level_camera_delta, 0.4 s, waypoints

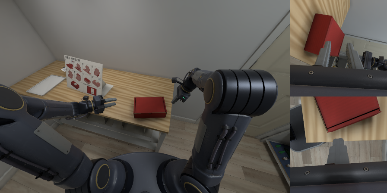R 190 512 402, -34 94 0, 24 9 97, 0. L -203 499 393, 75 38 54, 31 -93 22, 30. Base. Head 0 49. Camera 668, 0 75 66, 100 0 0

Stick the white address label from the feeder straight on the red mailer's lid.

R499500500500500500501 L499500500 B508574488
